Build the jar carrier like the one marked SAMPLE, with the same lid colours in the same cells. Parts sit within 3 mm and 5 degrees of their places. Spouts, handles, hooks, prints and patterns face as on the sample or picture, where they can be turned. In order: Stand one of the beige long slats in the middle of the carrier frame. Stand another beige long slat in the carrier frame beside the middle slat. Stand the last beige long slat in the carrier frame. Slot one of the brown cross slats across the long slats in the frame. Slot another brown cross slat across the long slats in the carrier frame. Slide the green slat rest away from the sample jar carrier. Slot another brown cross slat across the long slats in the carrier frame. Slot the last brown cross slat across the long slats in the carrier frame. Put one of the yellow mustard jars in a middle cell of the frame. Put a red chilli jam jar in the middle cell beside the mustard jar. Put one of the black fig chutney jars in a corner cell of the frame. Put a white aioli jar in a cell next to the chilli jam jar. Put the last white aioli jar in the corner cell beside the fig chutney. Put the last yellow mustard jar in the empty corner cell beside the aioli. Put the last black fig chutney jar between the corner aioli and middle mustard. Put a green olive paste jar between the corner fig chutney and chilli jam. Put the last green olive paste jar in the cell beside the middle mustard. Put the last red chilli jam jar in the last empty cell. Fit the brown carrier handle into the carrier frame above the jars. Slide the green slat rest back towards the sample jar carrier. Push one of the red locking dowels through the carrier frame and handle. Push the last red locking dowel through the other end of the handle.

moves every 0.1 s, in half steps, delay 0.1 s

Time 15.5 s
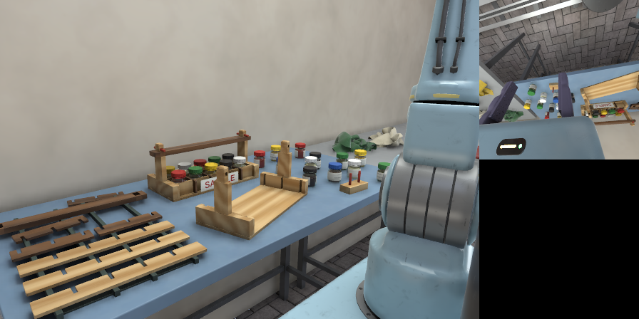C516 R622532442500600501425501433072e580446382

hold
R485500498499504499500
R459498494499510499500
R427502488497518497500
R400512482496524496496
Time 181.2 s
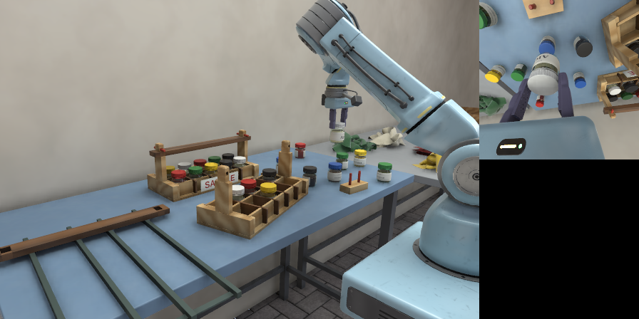C516 R570547520499600501420499440044e544480448

R401464436500512500500e460480414
R399470433500512500500
R397478434500512500500
R398490435499512501500
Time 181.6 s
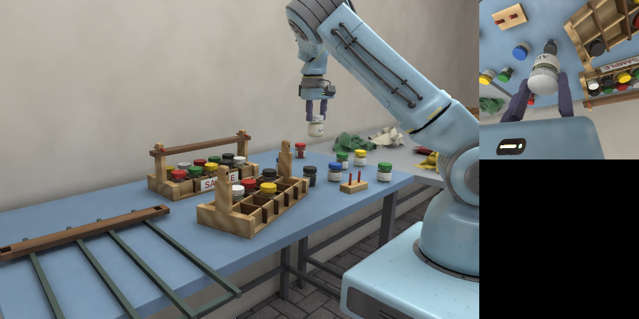C516 R546539504499600501414500449044e534475424

R405504437499512501500
R430526453499508499500
R455548471499504499500
R478570488500502500500
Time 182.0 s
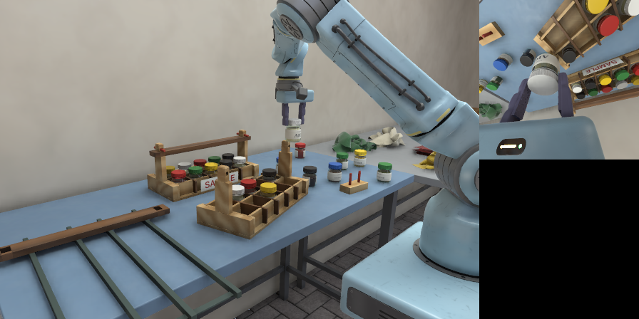C516 R530545493499600500411499454044e528477414

R493582495
R500586500
R501580501e472544514
R503566500e475540512
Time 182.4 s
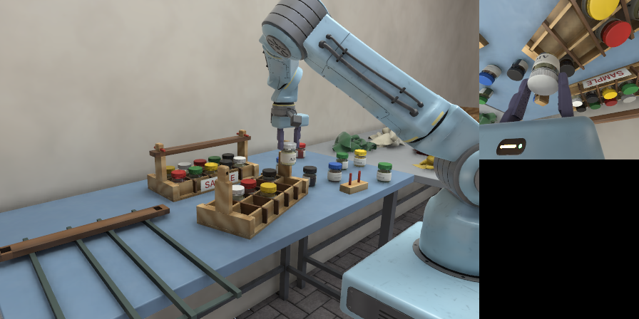C516 R529561493499600500411499455044e524483415

R501548499
R501522499
R500506500
hold
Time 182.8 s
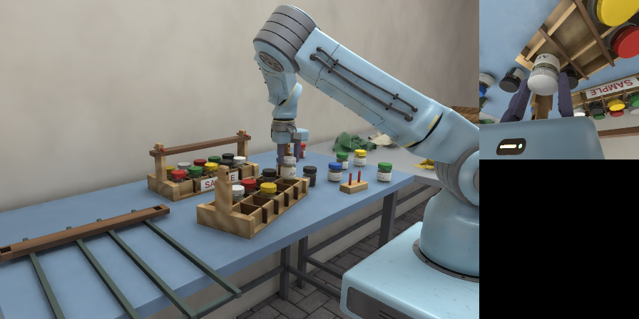C516 R529570493499600500411499455044e520489417

hold
R500514500
R501530501500500503500
R501538501
R500538500
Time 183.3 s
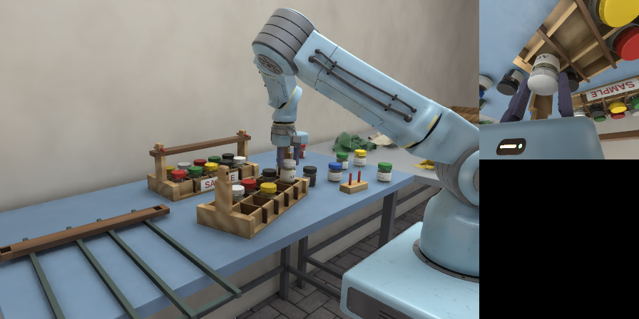C516 R529574493498600500411498455044e519492419

R499532499
R500524500
R500516500
R500512500
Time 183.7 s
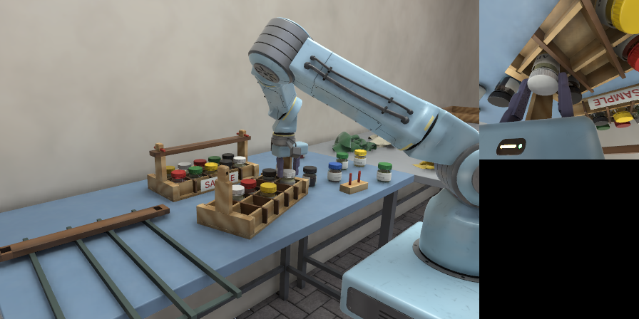C516 R529580493498600500411498455044e518495420

R500506500
hold
hold
R500502500500500500510
R500502500500500500506
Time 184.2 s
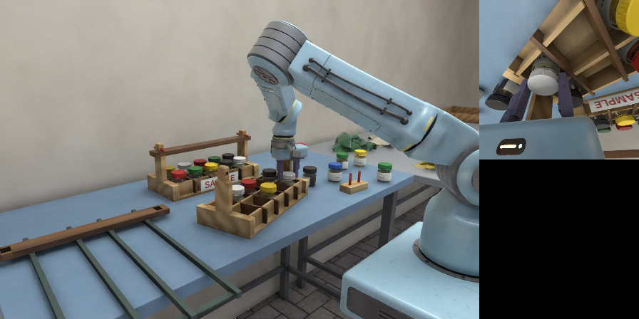C516 R529582493498600500411498455044e517496421

hold
hold
R500500500
R496498498
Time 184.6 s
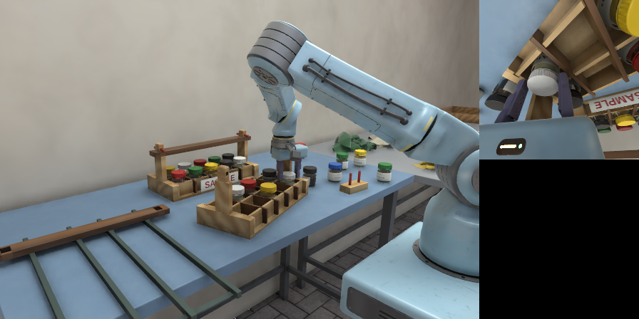C516 R529582493498600500411498455050e517496421

R496488498
R497470500
R500452500
R500436500e514470482
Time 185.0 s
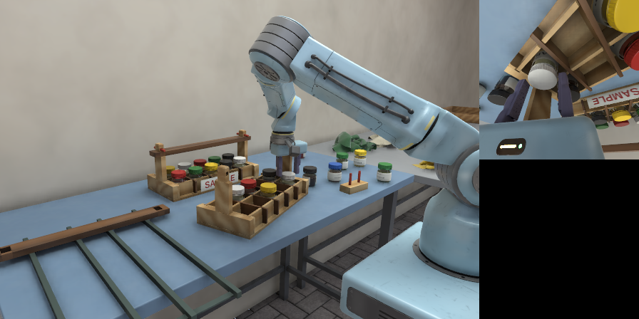C516 R528576492498600500411498455050e519492419

R500422500
R500410500
R511414512500496500500
R531432528500488500500
